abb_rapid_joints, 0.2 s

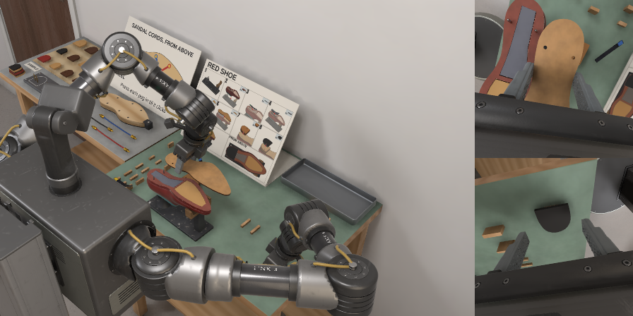R joints 96 63 -106 125 -64 5 62, 409 -311 873, 0 31 -95, -100 0 0, 82. L joints 122 -6 -128 95 -67 32 -85, 502 98 967, -3 31 -95, 100 7 0, 60. Torso joints 690. Camera -370 -816 2063, 59 48 -65, 64 -77 1
T_ROB_R: MoveAbsJ [96.4,62.7,-105.9,125.2,-64.3,5.0,62.0], vmax, fine, tool0;
T_ROB_R: g_MoveTo 82.0;
T_ROB_L: MoveAbsJ [121.9,-5.7,-128.2,94.8,-66.6,31.7,-85.3], vmax, fine, tool0;
T_ROB_L: g_MoveTo 59.9;
Set_torso [689.6];

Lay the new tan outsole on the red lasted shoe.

T_ROB_L: MoveAbsJ [122.0,-5.3,-127.9,95.7,-66.6,31.4,-84.6], vmax, fine, tool0;
T_ROB_L: g_MoveTo 50.3;
